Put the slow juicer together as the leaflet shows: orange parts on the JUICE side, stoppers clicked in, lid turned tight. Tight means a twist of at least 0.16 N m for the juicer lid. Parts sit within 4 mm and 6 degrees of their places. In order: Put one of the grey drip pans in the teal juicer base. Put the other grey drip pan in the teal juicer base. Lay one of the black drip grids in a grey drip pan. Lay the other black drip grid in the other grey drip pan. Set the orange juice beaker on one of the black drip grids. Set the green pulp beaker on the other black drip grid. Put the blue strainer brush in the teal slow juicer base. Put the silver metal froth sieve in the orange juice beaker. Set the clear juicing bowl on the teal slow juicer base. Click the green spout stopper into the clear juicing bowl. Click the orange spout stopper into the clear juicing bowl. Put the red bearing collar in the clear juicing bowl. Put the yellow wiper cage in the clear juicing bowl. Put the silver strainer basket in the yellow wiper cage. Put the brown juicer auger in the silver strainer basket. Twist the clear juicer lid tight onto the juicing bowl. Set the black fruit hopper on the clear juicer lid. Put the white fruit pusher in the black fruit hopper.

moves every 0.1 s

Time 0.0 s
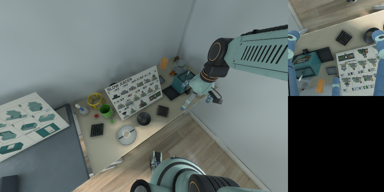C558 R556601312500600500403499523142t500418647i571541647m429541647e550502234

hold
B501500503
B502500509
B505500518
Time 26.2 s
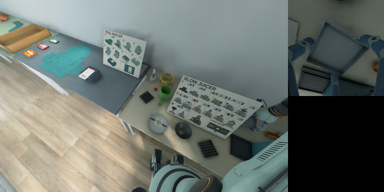C558 R676654299500600501583500444101t500444647i554527647m448526647e611548265

R507451486500498500500
R504449484500498501500i480494500
R501448482500498501500
R495451477499498500500m520494499
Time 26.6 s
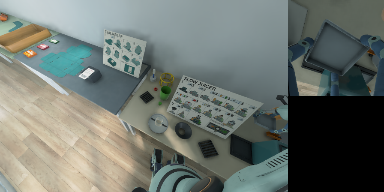C558 R677632292500600501585500447101t500444647i554528647m448526647e606536259

R487459471499498500500
R478470466500497501500
R470481461500497501500
R463492461499498500500
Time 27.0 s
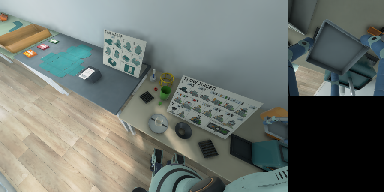C558 R666620276500600501587500450101t500444647i554528647m448527647e595522250

R460502463499498500500
R461514467499498501500
R466528473499498501500
R476540481
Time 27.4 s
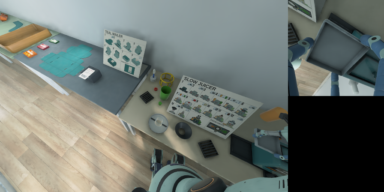C558 R650629263501600501588500452101t500444647i554528647m448527647e584514245

R485548489
R492551495
R495549497i479494500
R495541498
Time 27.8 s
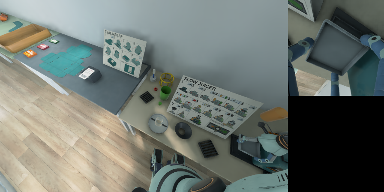C558 R646651261500600500588500452101t500444648i554528647m448527647e593520248

R497529498500499500500
R498517499
R499506499
hold
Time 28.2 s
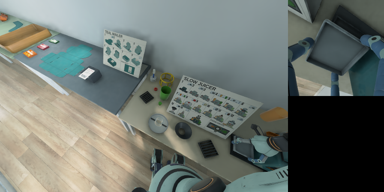C558 R646657260500600500588500453101t500445648i554528647m448527647e598524250

hold
Rm520495499
R503502500
R509505500
R512508500501499500500
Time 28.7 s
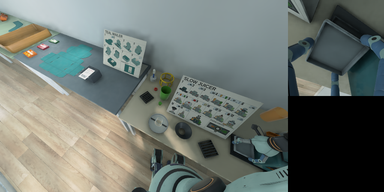C558 R648658260500600500588500453101t500445648i554528647m448527647e600525250

R510511500
R507509500i479494500
hold
hold
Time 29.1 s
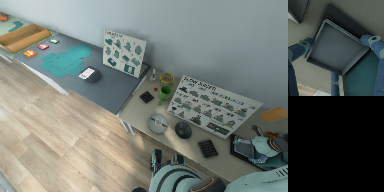C558 R651662260500600501589501454101t500445648i554528647m448527647e603528250

hold
Rm521494499
hold
R501503500
R502506499i478495500
R501507499
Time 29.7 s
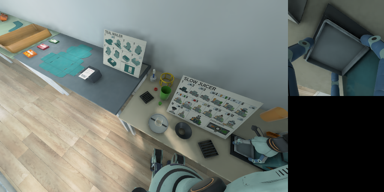C558 R651663260500600501589501454101t500445648i554528647m448527647e604529251

R500507500
Rm521495499
R500501500
R500500500
hold
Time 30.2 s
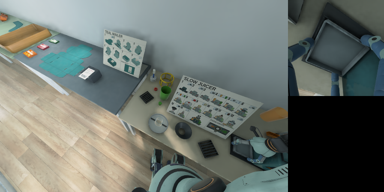C558 R651665260500600501589501454102t500445648i554529647m447528647e605530251

Rt500504500i484495500m515495500
Rt500501500i494498500m505499500
Rt500499500i501501500m499501500
Rt500497500i503502500m498502500
Rt500495500i504502500m496502500
Rt500490500i505505500m495505500
Rt500492499i502503500m497504500
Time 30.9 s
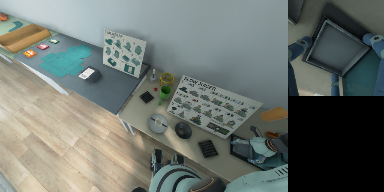C558 R651665260500600501589501454112t500439648i559532647m443530647e605530251

Rt500494499i499502500
hold
hold
R500499500
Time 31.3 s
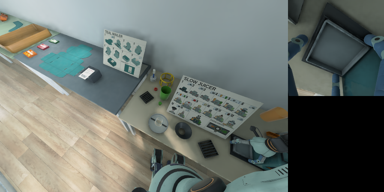C558 R651665260500600501589501454118t500433647i558534647m442533647e605530251

R500492500
R500484500
R500481500
R500482500
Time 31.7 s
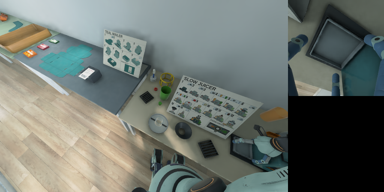C558 R651658260500600501589500454118t500433647i558534647m442533647e602527250

R501490500
hold
R500500500
hold
R499499500t500499500i501500500m499501500
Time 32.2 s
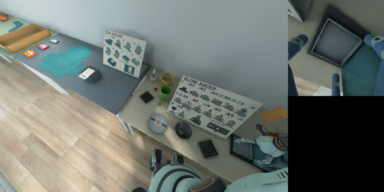C558 R651656260500600501589501454118t500433647i558534647m442533647e600525249

R497493502500498501500
R493485505500496501500
R485475510500492500500
R478466514500489500500
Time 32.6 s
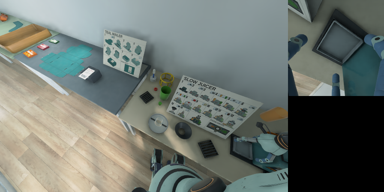C558 R648650263499600501592501460119t500432647i559534647m441534647e594521249

R474461517500487500500
R472459518500485500500
R470458519500484500500
R469461521500484501500
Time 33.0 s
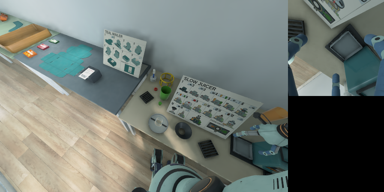C558 R635632270500600501598500481120t500432647i559534647m441534647e577511246

R464467524499481501500
R460476526499479501500
R456484529500477501500
R455490530501476501500
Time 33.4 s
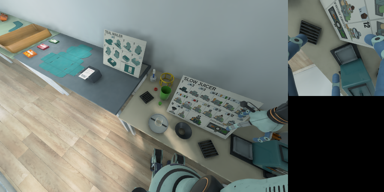C558 R618621281500600500599500512120t500432647i559534647m441534647e562506242

R454494530501476501500
R454497530500476501500
R453498530500475501500
R452498530500476501500
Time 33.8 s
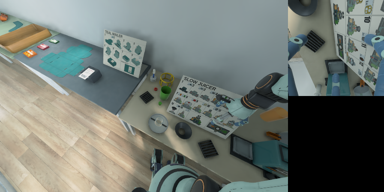C558 R598619295501600500588500548120t500432647i559534647m441534647e556505240

R453497530500476501500
R453497531501475502500
R453498531501476502500
R453498530500476501500
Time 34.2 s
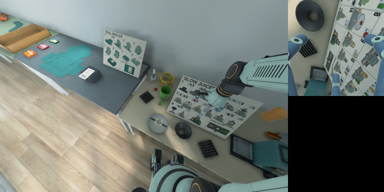C558 R577617308500600500565500576120t500432647i559534647m441534647e553505242

R453498530500476501500
R453499531501476502500
R453498531501475502500
R453498530500475501500
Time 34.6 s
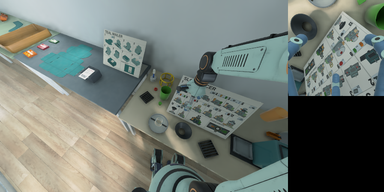C558 R557616321500600500533500594120t500432647i559534647m441534647e551507249

R452499531500476501500
R453502530500476501500
R454510529501477501500
R456519527501478501500
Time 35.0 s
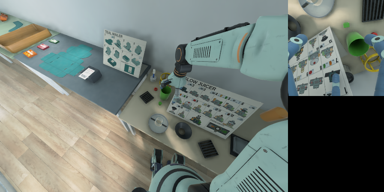C558 R537617333500600499498501600120t500432647i559534647m441534647e547512260

R460527526500479501500
R463534524500480501500
R465538522501482501500
R466540521501483501500
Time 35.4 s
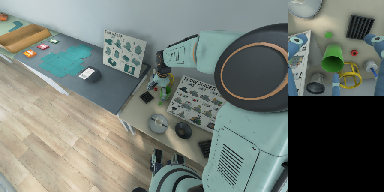C558 R520631344500600499468501595120t500432647i559534647m441534647e539522275

R469542519501484501500
R471544518501485501500
R474542516501487501500
R477539514500488500500
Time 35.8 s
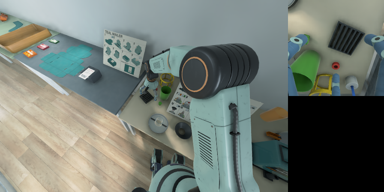C558 R507649352500600499447501585120t500432647i559534647m441534647e531535287

R483530511501491500500
R488521508501494501500
R494510504501497501500
hold
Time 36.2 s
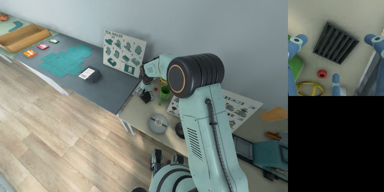C558 R501658356500600500439500579120t500432647i559534647m441534647e527543293

hold
hold
R502505500
R502511499
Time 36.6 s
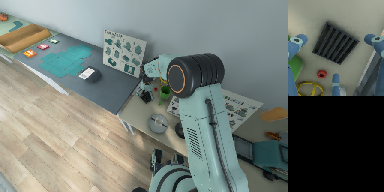C558 R502659356500600500439500579120t500432647i559534647m441534647e527543293

R502515499
R502516499
R502515499
R501512499
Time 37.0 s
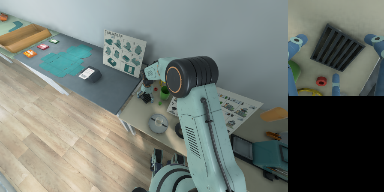C558 R502666355500600500439500579120t500432647i559534647m441534647e527547295

R500506500
hold
hold
R500500500t500507500i495498500m504498500
Rt500513500i490495500m509495500
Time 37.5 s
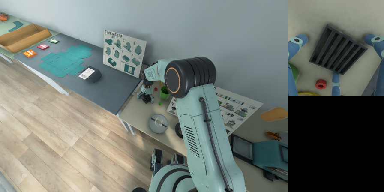C558 R502667355500600500439500579117t500434647i558533647m442533647e526548295

Ri490494500m509495500
Rt500507500i490494500m509495500
Rt500503500i496498500m504498500
Rt500503500i501501500m499501500
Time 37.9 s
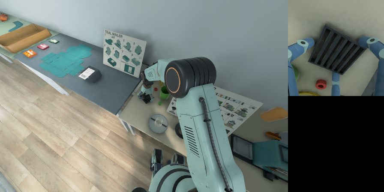C558 R502667355500600500439500579097t500445647i550528647m449528647e526548295

Rt500505500
Rt500496500i496499500m503499500
Rt500499500i490495500m510495500
Rt500505500i483491499m517491499
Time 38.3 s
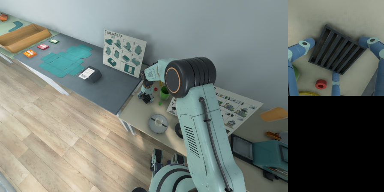C558 R502667355500600500439500579097t500445647i550527647m449528647e526548295

Rt500511499i480490498m520490498
hold
R500499500
R501492500m519492499
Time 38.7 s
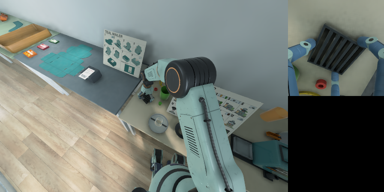C558 R503667355500600500439500579092t500448647i549525647m450526647e526548295

R503483498500501500500
R508471495500505500500
R513462491500508499500
R517455488499509499500
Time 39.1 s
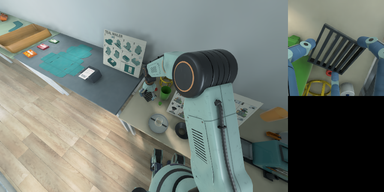C558 R507653352500600500446500584092t500448647i549525647m450526647e529539290

R520452487499510500500
R523453485500513500500
R527457483500515500500
R531460480499517500500
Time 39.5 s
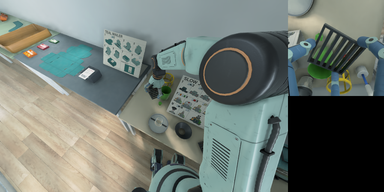C558 R517633345499600501464499593092t500448647i549525647m450526647e537524278

R535464477499518500500
R537466476499520499500i480493498m520493499
R538470475499521499500
R541479473499522500500
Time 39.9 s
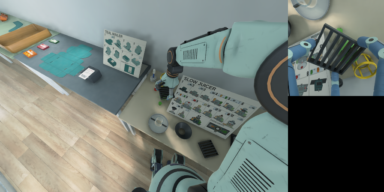C558 R534620334499600501494499600092t500448647i549525647m450526647e545513263

R543489471499523500500
R545497470499525499500
R545503470499525499500
R545505470499524499500
